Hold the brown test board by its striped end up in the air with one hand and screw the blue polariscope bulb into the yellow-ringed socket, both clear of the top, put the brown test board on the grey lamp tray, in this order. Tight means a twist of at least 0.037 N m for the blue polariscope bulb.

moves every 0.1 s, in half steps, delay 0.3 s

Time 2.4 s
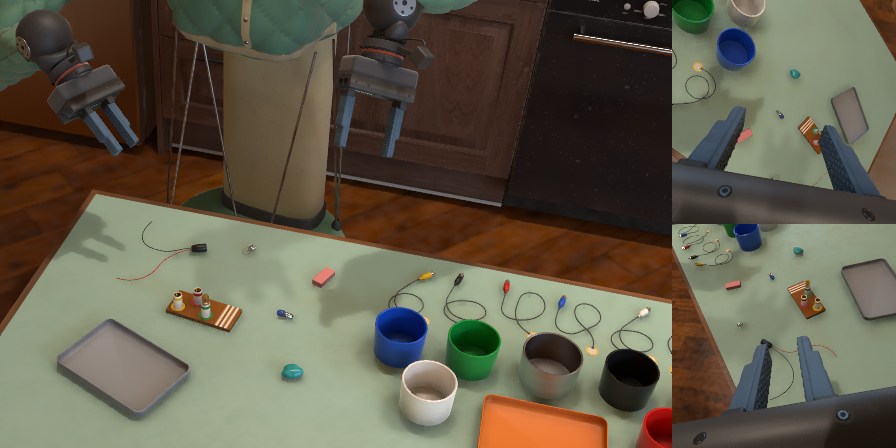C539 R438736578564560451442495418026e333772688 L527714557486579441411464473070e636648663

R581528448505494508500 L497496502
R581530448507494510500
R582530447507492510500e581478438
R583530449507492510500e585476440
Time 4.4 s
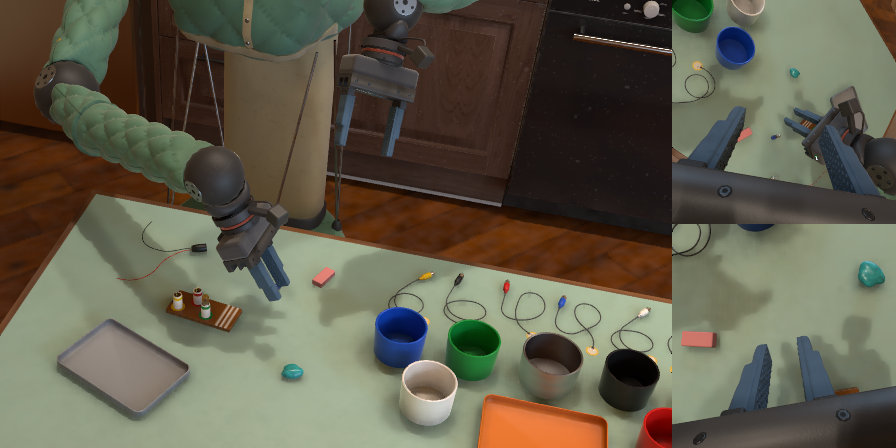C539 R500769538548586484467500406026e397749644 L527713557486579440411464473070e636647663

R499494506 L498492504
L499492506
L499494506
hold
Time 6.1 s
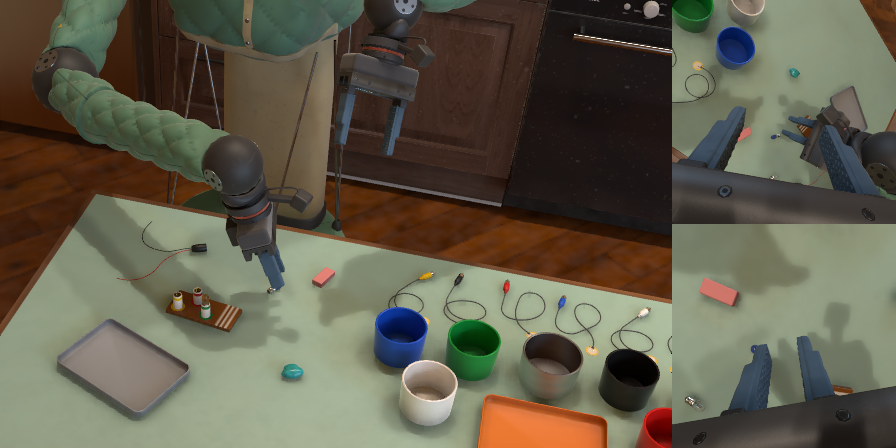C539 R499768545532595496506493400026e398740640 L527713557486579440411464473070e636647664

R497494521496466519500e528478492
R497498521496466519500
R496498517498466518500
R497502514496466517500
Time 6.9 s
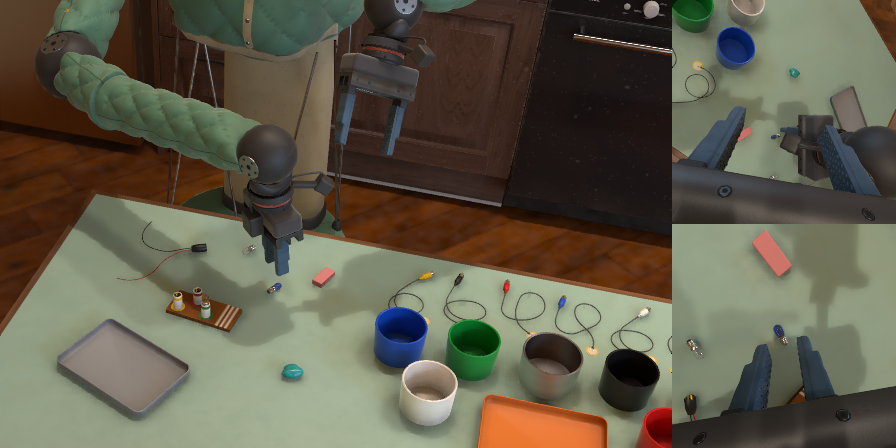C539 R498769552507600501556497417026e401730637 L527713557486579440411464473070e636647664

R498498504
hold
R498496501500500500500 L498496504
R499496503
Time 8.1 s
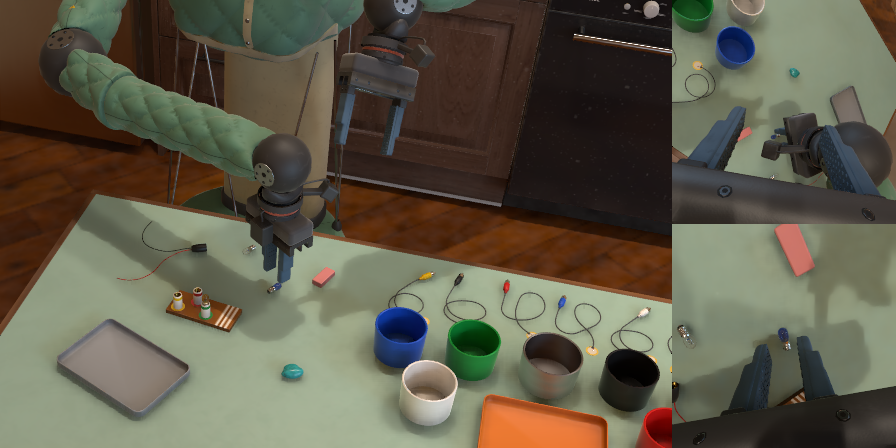C539 R498775553500600500567500425026e403729637 L527713557486579440411464473070e636647663

R499510503
hold
R498500501
R498498501500500500483
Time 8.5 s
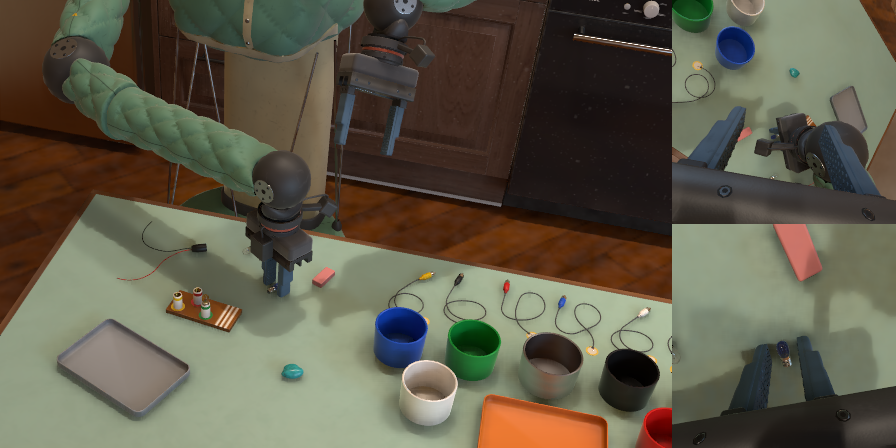C539 R498781553500600500567500426026e404733638 L527713557486579440411464473070e636647663

hold
hold
hold
hold
hold
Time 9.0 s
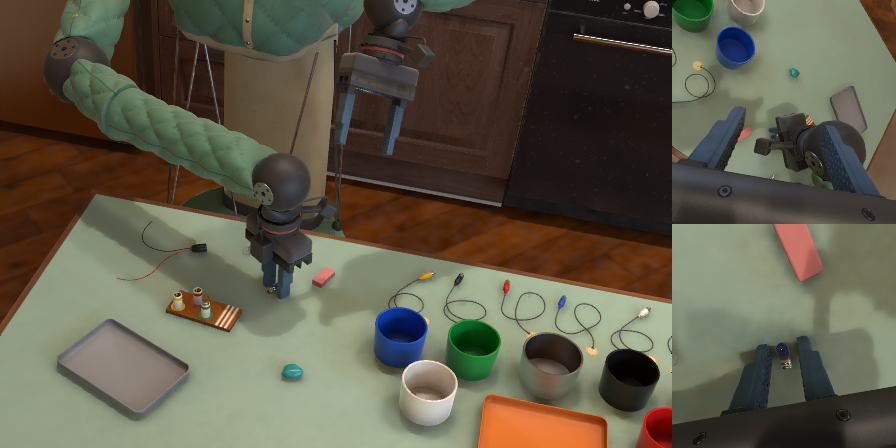C539 R498782552500600500567500426010e404733638 L527713557486579440411464473070e636647663

R498496504500500500497
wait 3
R499492503502500496500
R497486502505502490500
R491478501511504481500
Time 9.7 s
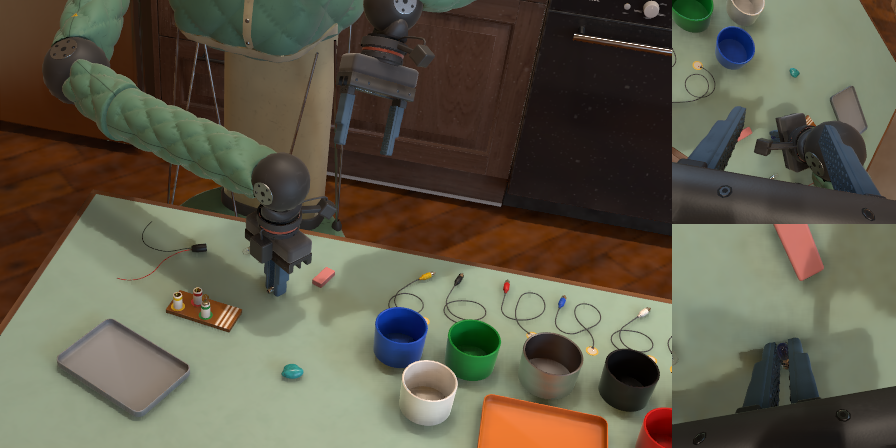C539 R498782553500600500567500426010e404733638 L527713557486579440411464473070e636647663

R488470500515506476500
R486464497519506471500
R483462496520506468500
R477464494520508468500 L499496503
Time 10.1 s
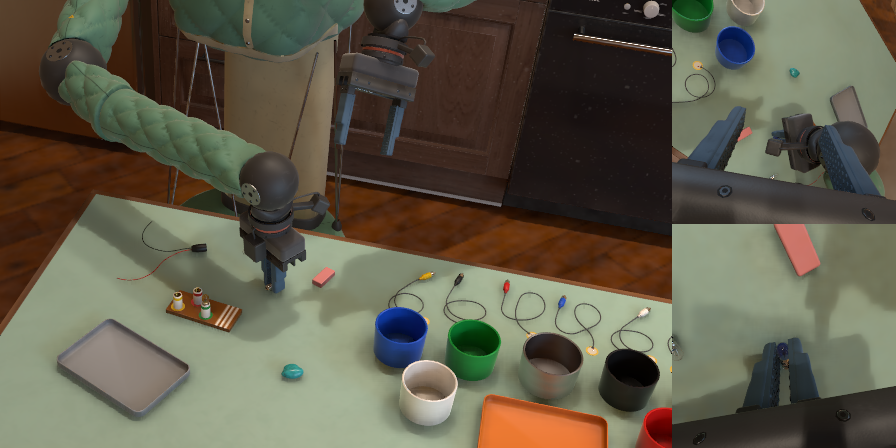C539 R497779552509599506566498425010e402734638 L527713557485579440411464473070e636647663

R471464492519508466500
R467464490518508469500
R464464488520508468500
R462464489520506468500
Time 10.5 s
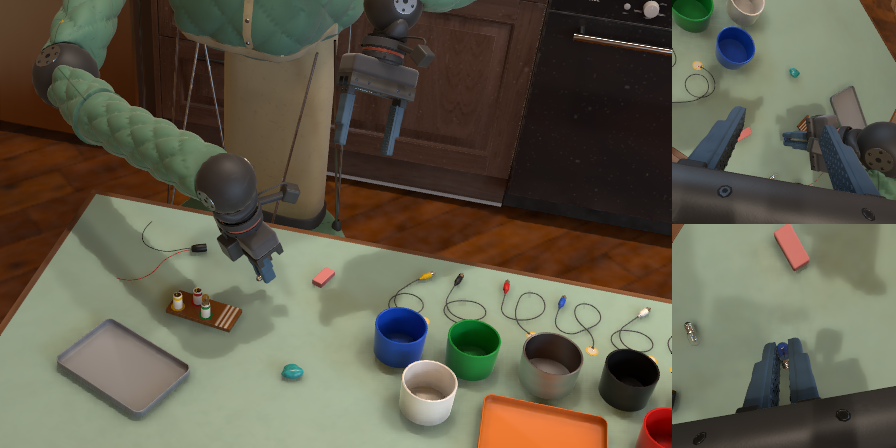C539 R493772551531593518561495421010e398737639 L527713557486579440411464473070e636647664

R458464487520506468500
R455464486518506469500
R453462485518508469500
R453464485518508469500
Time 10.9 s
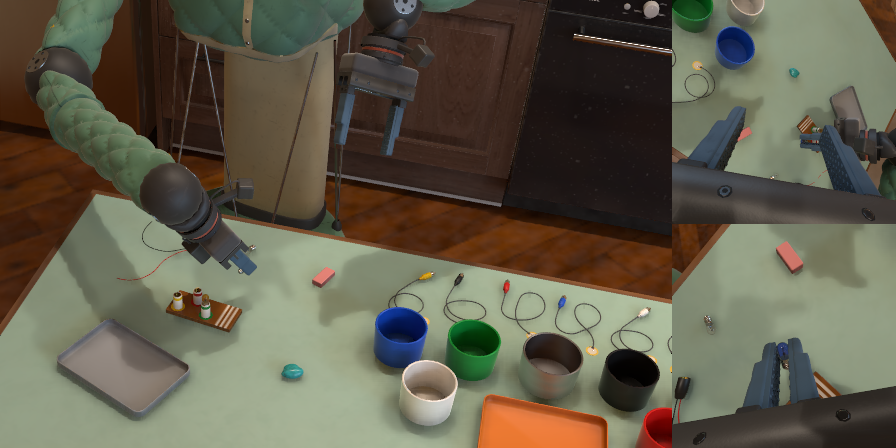C539 R484765547554579529555493417010e394741641 L527713557486579440411464473070e636647664

R451462484520508468500
R453464485520506468500
R450464485520506468500
R450464485520506468500
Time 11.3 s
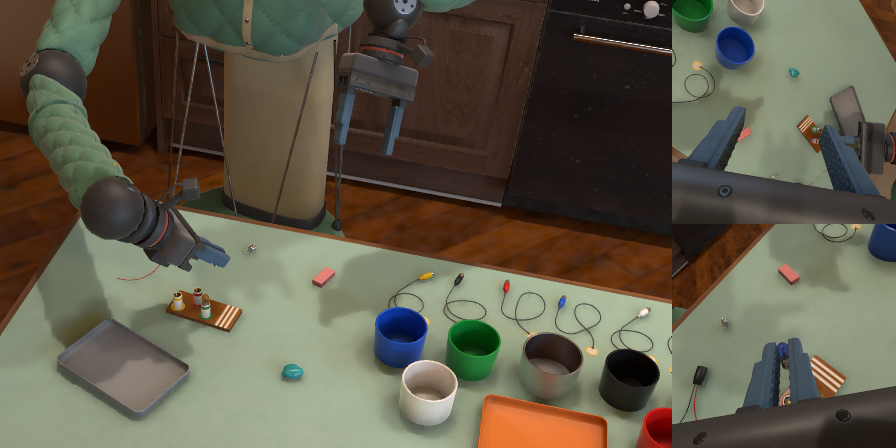C539 R475758544571561535549493413010e391743642 L527713557486579440411464473070e636647664

R451462484518508469500
R453462485518508469500
R454462487518506469500
R456464488520506468500
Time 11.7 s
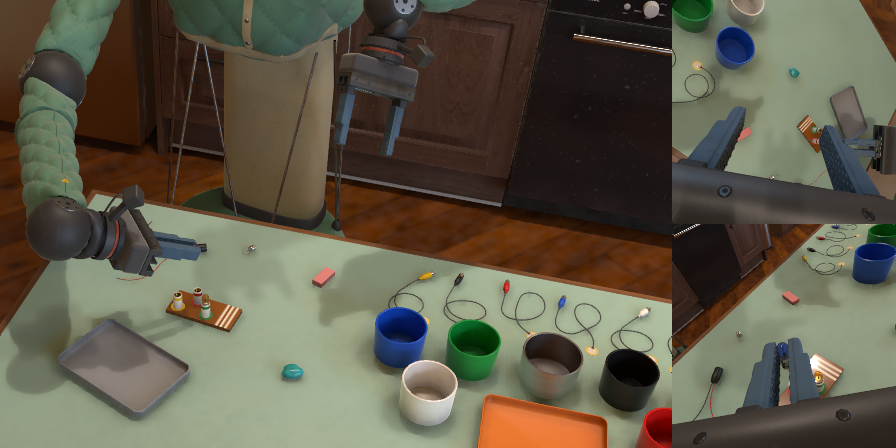C539 R466752540583541538544495410010e391743642 L527713557486579440411464473070e636647664

R462466489518506472500
R470474493514506477500
R480478499509504485500
R489488502
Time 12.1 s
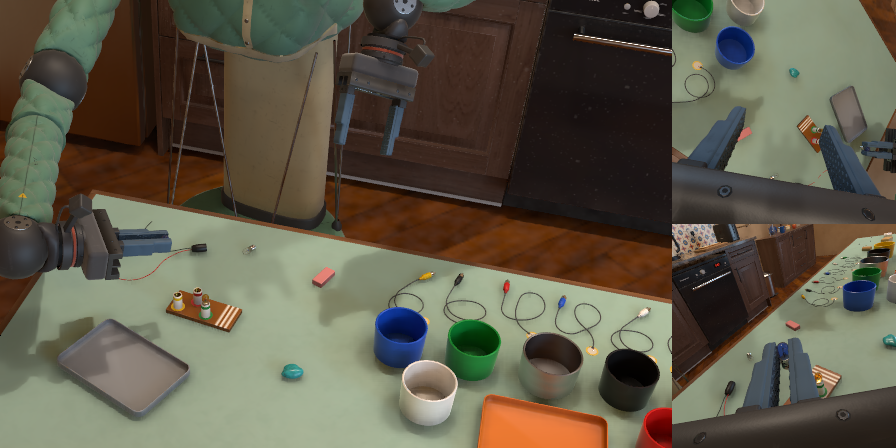C539 R456745536591516538539498408010e392742642 L527713557486579440411464473070e636647664

hold
hold
hold
L499496503
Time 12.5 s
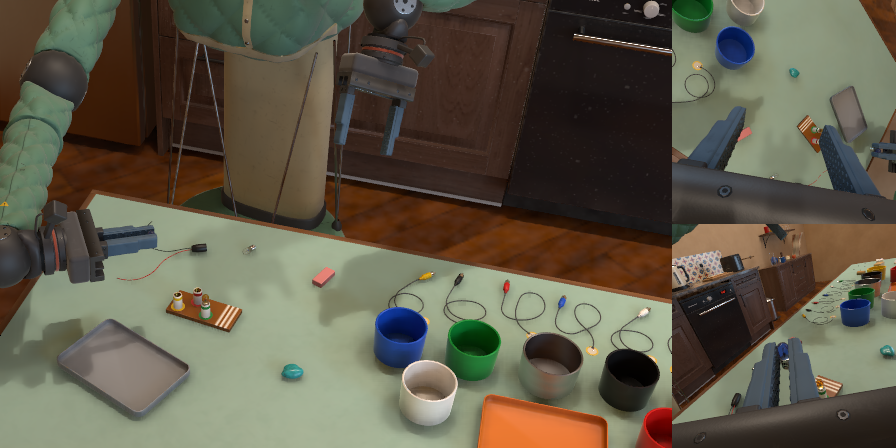C539 R453742535593506536537500407010e392743642 L527713557486579440411464473070e636647664

L502496503500498500500
L508496502501496502500
L515496497501494502500
L523496495500494504500
L529498493502492506500
L536500493503488508500
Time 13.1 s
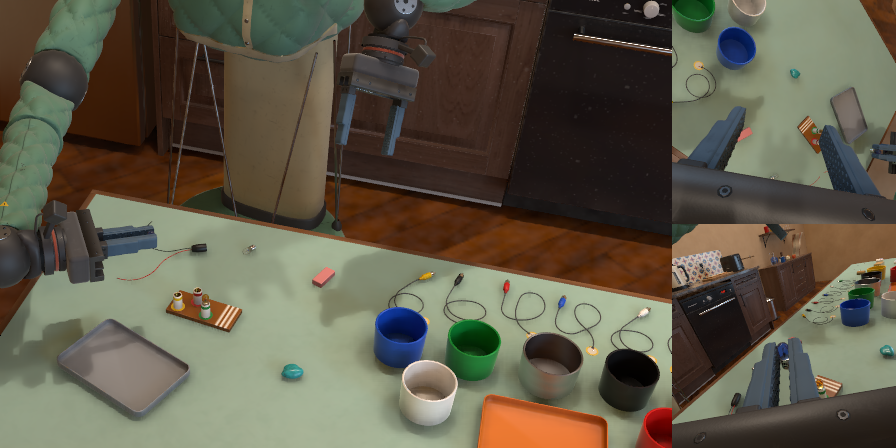C539 R453742535593506536537500407010e392742642 L528713557486579441411463472070e636648664

L540500491504486507500
L546502490505484508500
L550506489504484509500e513530506
L553508490505482511500e516536506
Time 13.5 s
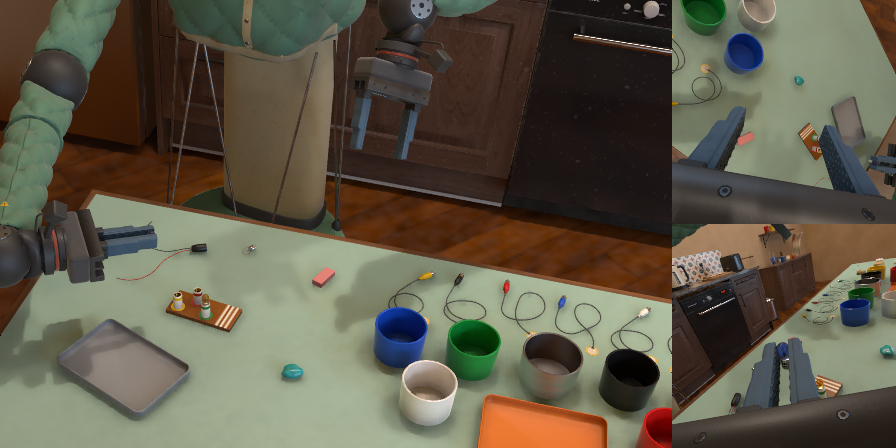C539 R453742535593506536537500407010e392742642 L534713555486579441415460466070e640653666

L556512490508480512500e515540505
L556516490509480513500e517548504
L556522490510480515500e517556504
L556526490511480517500e514554503
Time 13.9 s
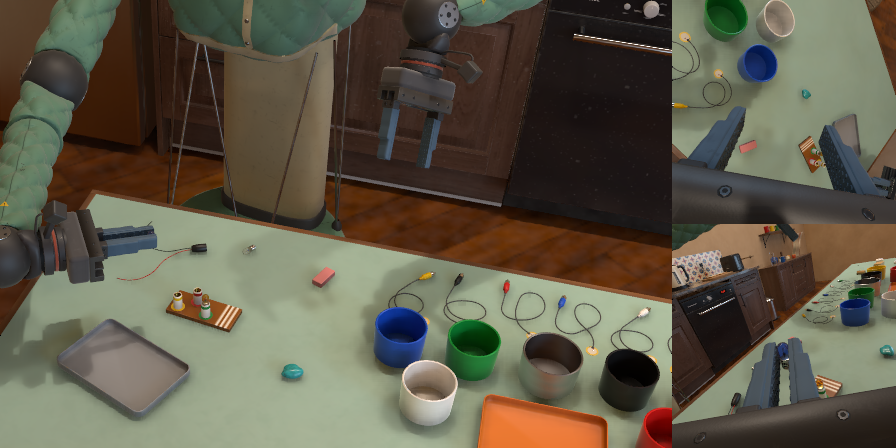C539 R453742535593506536537500407010e392742642 L544715552487581442422456456070e644661669

L552532492511480517500e511552502
L549536495513480516500e508544502
L540542496514480517500e504546495
L533546496515482519500e503566491
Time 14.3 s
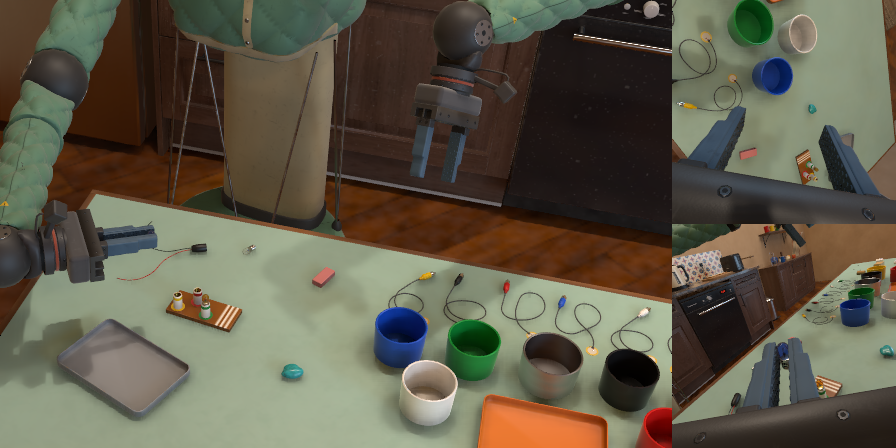C539 R453742535593506536537500407010e392742642 L555720549486583446434452442070e649675672

L523550495516482521500e501598480
L512552492516484518500e497622473
L497558488517486520500e486650457
L486560485517488520500e478660455
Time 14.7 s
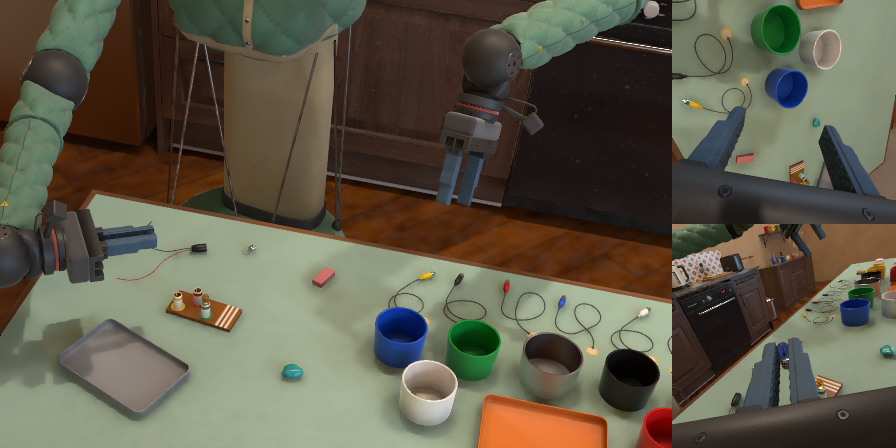C539 R453742535593506536536500407010e392742642 L563729546482586452450450429070e651683673

L474556486519490521500e470652453
L465554487519492519500e463628450
R498496508 L452552488519494519500e455616446
L444544486518496517500e450604442
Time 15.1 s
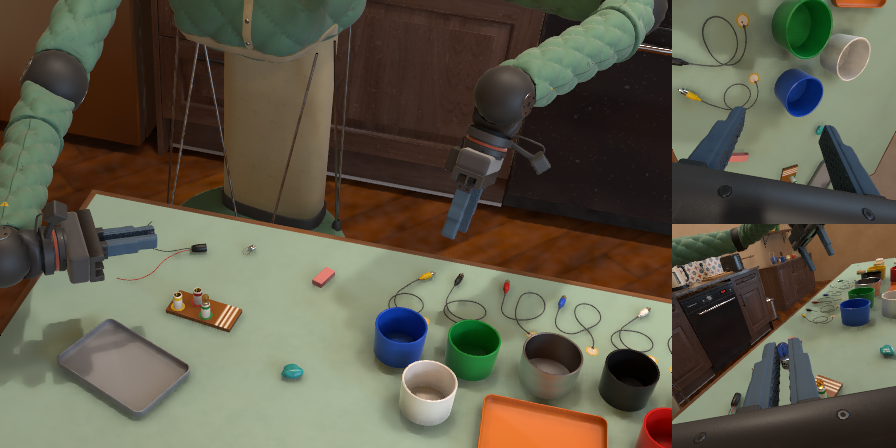C539 R453742535593506536536500407010e392742642 L563743543473589462466455418070e649708667

L435540485520496516500e445594440
L428538484520498516500e439584435
L422532486520500516500e437572436
L418526487519502514500e433564434
